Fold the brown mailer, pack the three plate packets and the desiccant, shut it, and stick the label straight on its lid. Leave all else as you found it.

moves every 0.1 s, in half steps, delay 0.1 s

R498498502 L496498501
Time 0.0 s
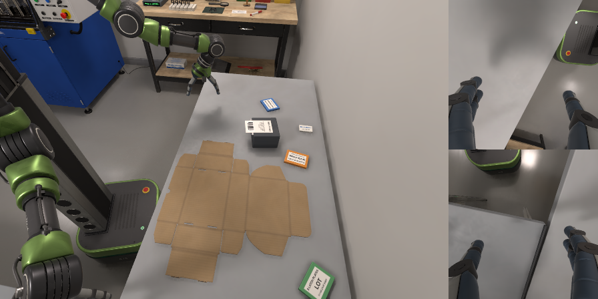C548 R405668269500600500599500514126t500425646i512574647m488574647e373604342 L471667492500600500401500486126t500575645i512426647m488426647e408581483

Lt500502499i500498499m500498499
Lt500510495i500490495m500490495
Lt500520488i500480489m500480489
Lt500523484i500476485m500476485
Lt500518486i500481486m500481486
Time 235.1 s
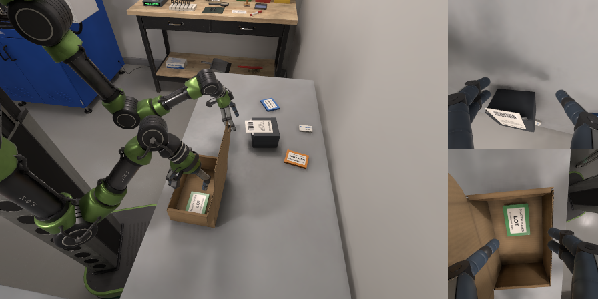C548 R469659351500600500402500518078t500452645i512548647m488548647e392653316 L509673446539589476525515596107t500563645i512439647m488439647e402648429

L546502629521536519500
L550494629521536517500
L552482620518536516500
L553476608518534514500
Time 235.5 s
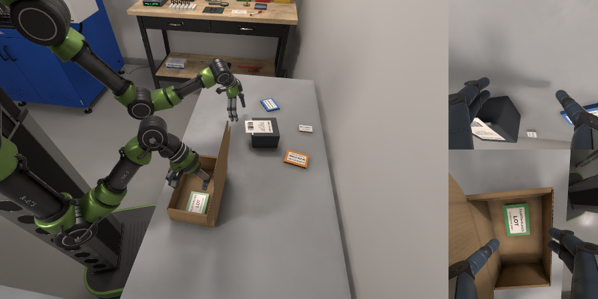C548 R469659351500600500402500518078t500452645i512548647m488548647e392653316 L516675466524595479543509590107t500563645i512438647m488438647e415641437

L546474585516530512500
L534476560513522508500
L519484534
hold
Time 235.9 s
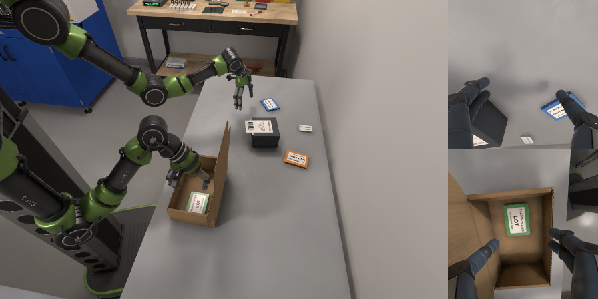C548 R469659351500600500402500518078t500452645i512548647m488548647e392653316 L524672481513598484558505582107t500563645i512438647m488438647e426632445

hold
hold
hold
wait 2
L499498496
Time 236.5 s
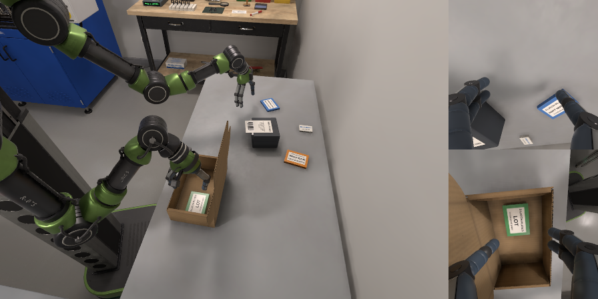C548 R469659351500600500402500518078t500452645i512548647m488548647e392653316 L525671483513598486559504580107t500563645i512438647m488438647e428630446

hold
hold
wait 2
B500503497
B499513487
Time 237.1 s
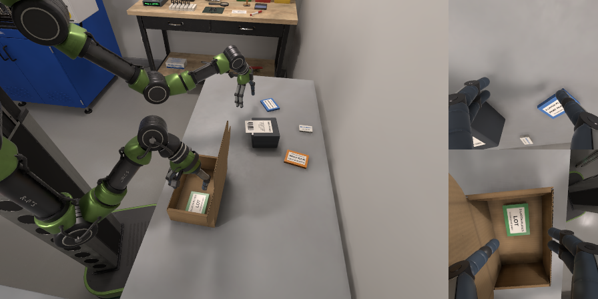C548 R469659351500600500402500518078t500452645i512548647m488548647e392653316 L525671483513598486559504581107t500563645i512438647m488438647e428630446

B497527474
B496541460
B496551450
B496558442
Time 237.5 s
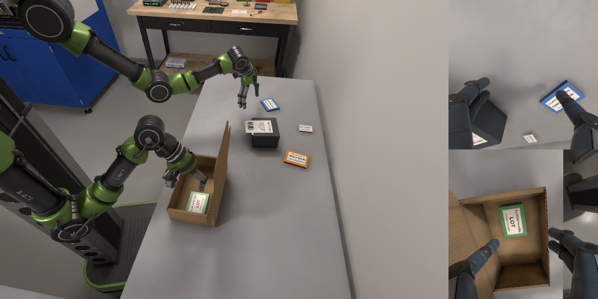C548 R466659351500600500403500525078t500452645i512548647m488548647e386653323 L530671480512598485564504576107t500563645i512438647m488438647e430630450

L498500502 B496562439
B496561439
B496557443
B496548451
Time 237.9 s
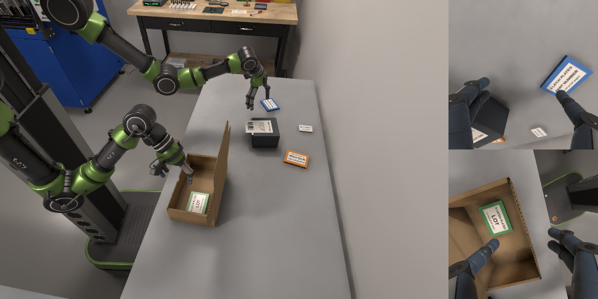C548 R456659360500600500409500540078t500452645i512548647m488548647e374653344 L541671475509598483576504565107t500563645i512438647m488438647e439630462

B497537462
B498524476
hold
hold
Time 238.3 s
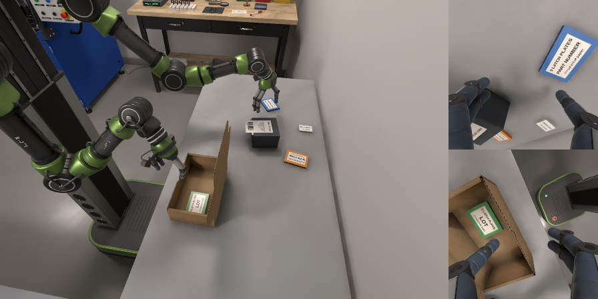C548 R451659365500600500414500551078t500452645i512548647m488548647e367653358 L549671470507598482583504555107t500563645i512438647m488438647e445630468

hold
hold
hold
hold
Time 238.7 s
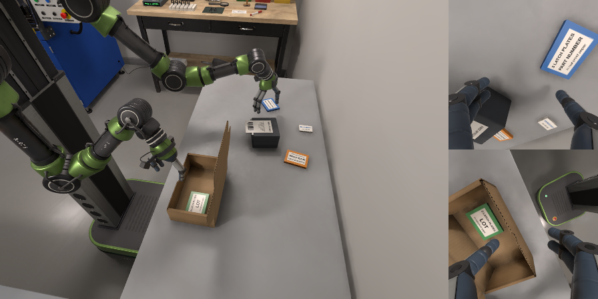C548 R451659364500600500414500551078t500452645i512548647m488548647e367653358 L549671469507598483583504555107t500563645i512438647m488438647e445630468

hold
hold
hold
R497500496 L498498500
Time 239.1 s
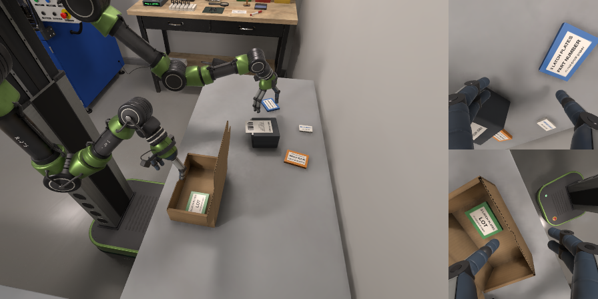C548 R451659365500600500414500551078t500452645i512548647m488548647e367653358 L549671470507598482583504555107t500563645i512438647m488438647e445630468

R498498484500502500500 L503500510502504500500
R500496468500506502500 L509502525506510501500
R497494436498512502500 L521504548512518502500
R496496408498518502500 L529506569519526506500
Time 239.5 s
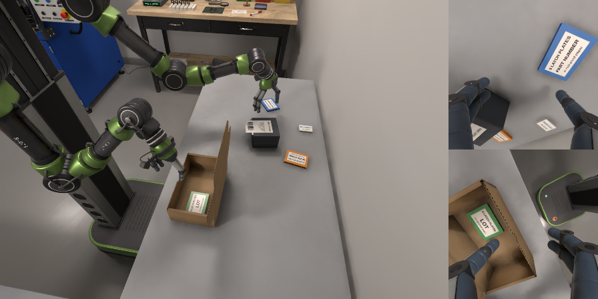C548 R451659363500600500414500552078t500452645i512548647m488548647e367653358 L549671471507598483584504554107t500563645i512438647m488438647e445630469

R488502385498522500500 L536504588523532505500
R483512375500526498500 L535504594525532505500
R477526376500526498500 L529502581521528503500
R475538386500526498500 L518500562516520502500
